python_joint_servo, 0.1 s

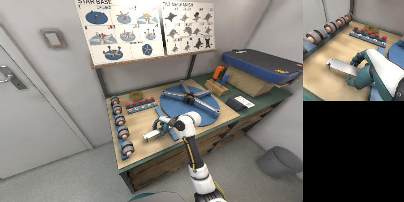R joints 14 12 122 43 -91 11, 463 -147 53, -13 45 -89, 96 29 1, 38, tips 15 20 124, 23 73 126, 7 74 125, -10 40 66, -22 39 59. Torso joints 245. Base. Head -13 35. Camera 138 -23 608, 72 -18 -67, -22 -98 3
arm.servo_j([0.251, 0.215, 2.138, 0.746, -1.587, 0.188])
arm.gripper.move(0.038)
arm.move_thumb(0.015, 0.020, 0.124)
arm.move_index(0.023, 0.073, 0.126)
arm.move_middle(0.007, 0.074, 0.125)
arm.move_ring(-0.010, 0.040, 0.066)
arm.move_little(-0.022, 0.039, 0.059)
torso.move(0.245)
base.move(0.000, 0.000, 0.000)
head.move(-0.222, 0.614)

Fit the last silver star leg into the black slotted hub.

arm.servo_j([0.248, 0.211, 2.126, 0.744, -1.583, 0.181])
arm.move_little(-0.021, 0.040, 0.059)
